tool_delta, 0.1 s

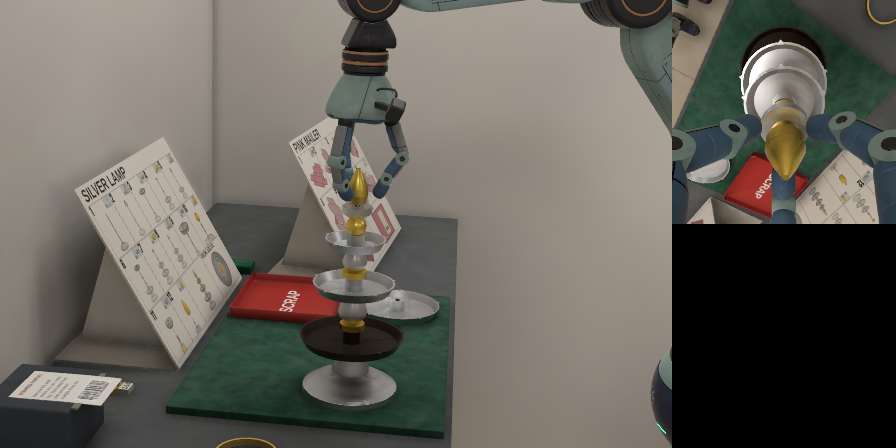R 41 296 1246, -1 100 0, -100 -1 9, 36, tips 0 -26 147, 22 13 147, -23 13 146. Base. Camera 601, 1 27 96, 100 -4 0

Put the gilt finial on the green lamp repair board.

R500500500500500499494t500506500i496497500m504498500 B500500500
